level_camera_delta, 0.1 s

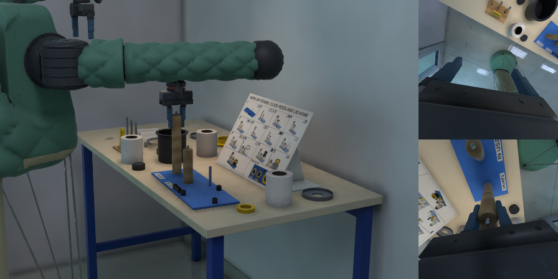R -116 503 2239, 0 100 0, -93 0 -37, 33. L -484 212 2505, 0 100 0, 63 0 -78, 110. Base. Camera 697, 0 24 97, 100 0 0

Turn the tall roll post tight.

R499500500500500500490 L500500500 B500500500
